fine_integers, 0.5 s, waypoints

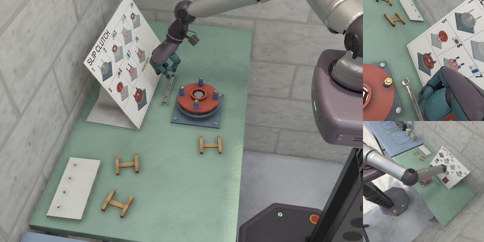R 588 -254 949, -16 -6 -99, 80 57 -16, 0, tips 23 44 81, 17 48 125, 7 43 74, -10 40 66, -22 39 61. Base. Camera 360 815 1875, 12 -68 -73, -99 -17 0
58832,-25434,94875,-13887,-26805,1882,0,2297,4446,8113,1716,4795,12457,661,4332,7435,-1025,3979,6620,-2240,3879,6062,0,0,0

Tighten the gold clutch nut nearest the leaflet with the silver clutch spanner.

58421,-29129,94247,-18419,-25676,-495,0,2113,4426,8056,1745,4770,12466,659,4331,7424,-1040,4029,6633,-2223,3890,6025,-2,2,0
